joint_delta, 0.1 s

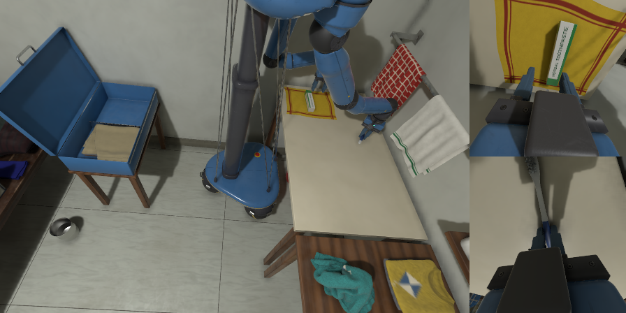R joints -18 33 47 0 -80 -38, 585 -51 293, 0 0 -100, 83 -56 0, 15. L joints -1 -14 123 0 -108 -90, 340 212 377, 0 0 -100, -100 2 0, 52. Torso joints 732. Base. Camera -218 -918 1215, 7 58 -81, 99 2 10

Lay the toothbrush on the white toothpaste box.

R499489535500476500495 B500500500
